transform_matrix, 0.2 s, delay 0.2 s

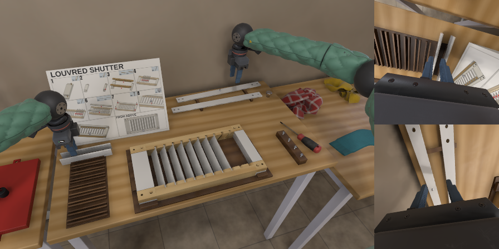R 997 -307 108, -1 0 -100, -100 -3 0, 47. L 778 422 74, 0 0 -100, 100 0 0, 17. Base. Camera 139 193 736, 68 -21 -70, -29 -96 1
right matrix: 0.030 -1.000 -0.005 0.997 -1.000 -0.030 0.005 -0.307 -0.005 0.005 -1.000 0.108; gripper: 0.047
left matrix: 0.004 1.000 0.003 0.778 1.000 -0.004 -0.001 0.422 -0.001 0.003 -1.000 0.074; gripper: 0.017
base: 0.000 0.000 0.000

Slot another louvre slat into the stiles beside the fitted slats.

right matrix: 0.030 -1.000 -0.005 0.997 -1.000 -0.030 0.007 -0.308 -0.007 0.005 -1.000 0.108
left matrix: 0.003 1.000 0.004 0.778 1.000 -0.003 0.000 0.421 0.000 0.004 -1.000 0.070
